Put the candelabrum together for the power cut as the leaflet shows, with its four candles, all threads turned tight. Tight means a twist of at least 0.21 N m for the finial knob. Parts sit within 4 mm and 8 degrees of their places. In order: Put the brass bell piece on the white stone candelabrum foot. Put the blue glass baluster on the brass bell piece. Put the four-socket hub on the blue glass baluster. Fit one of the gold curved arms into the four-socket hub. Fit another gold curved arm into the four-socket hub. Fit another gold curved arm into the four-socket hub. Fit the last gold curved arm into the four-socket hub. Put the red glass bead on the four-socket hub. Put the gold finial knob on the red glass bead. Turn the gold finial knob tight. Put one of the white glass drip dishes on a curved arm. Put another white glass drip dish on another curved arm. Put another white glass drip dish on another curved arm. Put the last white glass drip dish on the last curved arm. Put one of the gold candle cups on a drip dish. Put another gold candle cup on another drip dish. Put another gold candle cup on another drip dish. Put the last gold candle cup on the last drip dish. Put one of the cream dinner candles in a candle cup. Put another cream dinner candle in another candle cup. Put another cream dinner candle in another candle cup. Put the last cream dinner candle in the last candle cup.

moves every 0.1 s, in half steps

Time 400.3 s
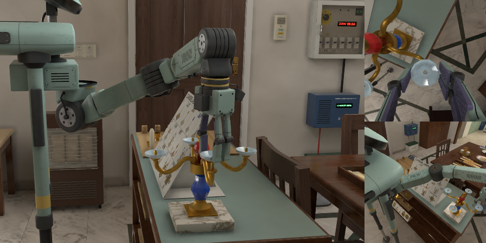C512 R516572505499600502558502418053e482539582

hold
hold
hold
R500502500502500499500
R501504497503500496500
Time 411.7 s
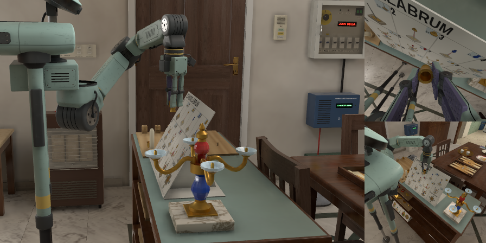C512 R492562620500600503559502419025e445528695

R511476381e611498431
R508480380e599496421
R507482381e593498412
R504482380e586498403
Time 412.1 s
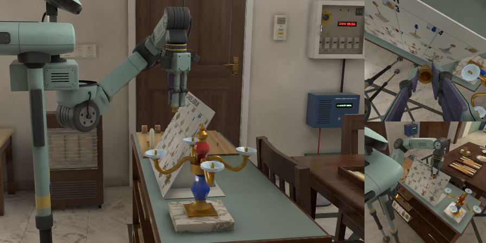C512 R494557594499600503559502419025e468526677

R502484377e577498394
R502484377e564496389
R501484379e556500386
R503488378e539494383
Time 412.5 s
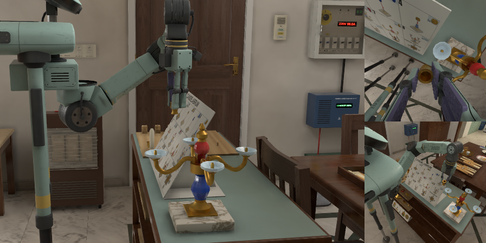C512 R494554567499600503558503419024e483526652

R506490379499500498500e524492384
R512494378e526510376
R520500381e521518379
R532512382
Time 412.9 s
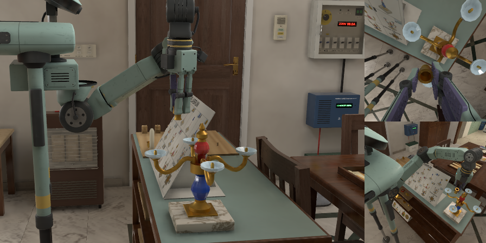C512 R497553540499600503559503419024e488527624

R541520387
R550530393
R560536400
R564544407
